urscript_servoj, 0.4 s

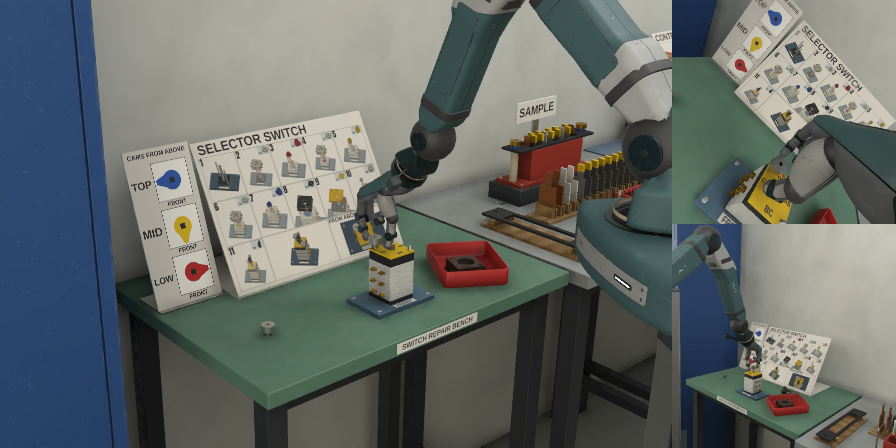R joints 57 39 118 -15 0, 356 -435 126, 0 0 -100, 54 -84 0, 24, tips 15 19 125, 15 74 125, 6 43 74. Torso joints 778. Base. Camera 698 1120 757, -16 -92 -36, -99 17 0
servoj([1.0008, 0.6889, 2.0660, -0.2571, -0.0049])
rq_move(191)
set_thumb([0.015, 0.019, 0.125])
set_index([0.015, 0.074, 0.125])
set_middle([0.006, 0.043, 0.074])
set_torso([0.778])
set_base([0.000, 0.000, 0.0000])

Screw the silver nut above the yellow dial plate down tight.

servoj([1.0294, 0.6496, 2.1554, -0.3082, -0.0046])
rq_move(190)
set_thumb([0.015, 0.020, 0.125])
set_base([0.000, 0.000, -0.0002])
